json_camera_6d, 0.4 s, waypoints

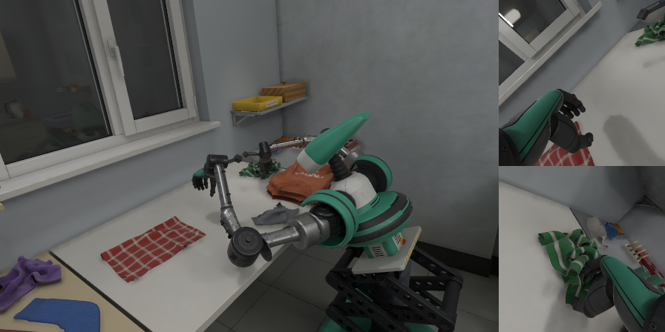R 80 48 1710, 10 90 42, -1 -42 91, 37, tips 15 21 124, 21 73 125, 4 73 126, -13 73 122, -28 75 109. L -169 99 1259, -5 85 52, 56 45 -69, 43, tips 15 -18 124, 21 -76 125, 4 -76 125, -13 -77 121, -28 -79 109. Base. Camera 1442, -9 -93 -35
{"right": {"position": [0.080, 0.048, 1.710], "rotation": [-0.995, 0.090, 0.034, -0.007, -0.424, 0.906], "gripper": 0.037, "thumb": [0.015, 0.021, 0.124], "index": [0.021, 0.073, 0.125], "middle": [0.004, 0.073, 0.126], "ring": [-0.013, 0.073, 0.122], "little": [-0.028, 0.075, 0.109]}, "left": {"position": [-0.169, 0.099, 1.259], "rotation": [0.826, -0.260, 0.501, 0.562, 0.453, -0.692], "gripper": 0.043, "thumb": [0.015, -0.018, 0.124], "index": [0.021, -0.076, 0.125], "middle": [0.004, -0.076, 0.125], "ring": [-0.013, -0.077, 0.121], "little": [-0.028, -0.079, 0.109]}, "base": [0.000, 0.000, 0.000]}

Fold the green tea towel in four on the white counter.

{"right": {"position": [0.081, 0.053, 1.712], "rotation": [-0.995, 0.090, 0.034, -0.007, -0.423, 0.906], "gripper": 0.036, "thumb": [0.015, 0.023, 0.124], "index": [0.021, 0.072, 0.125], "middle": [0.004, 0.073, 0.125], "ring": [-0.013, 0.069, 0.122], "little": [-0.028, 0.071, 0.109]}, "left": {"position": [-0.169, 0.099, 1.259], "rotation": [0.825, -0.261, 0.501, 0.563, 0.453, -0.692], "gripper": 0.043, "thumb": [0.015, -0.018, 0.124], "index": [0.021, -0.075, 0.125], "middle": [0.004, -0.075, 0.125], "ring": [-0.013, -0.076, 0.121], "little": [-0.028, -0.079, 0.109]}, "base": [0.000, 0.000, 0.000]}
